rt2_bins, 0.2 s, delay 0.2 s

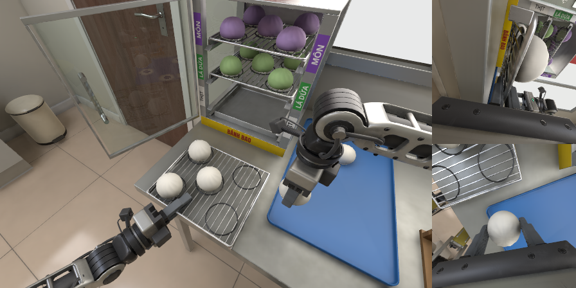R 349 -158 106, 0 0 -100, 82 -57 0, 61. L 351 92 30, 72 -70 1, -2 1 100, 5. Base. Head 3 47. Camera 120 4 491, 68 4 -73, 5 -100 0

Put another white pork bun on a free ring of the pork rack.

0 118 167 126 129 128 153 116 128 128 128 128 128 128 255 128 128 128 128 128
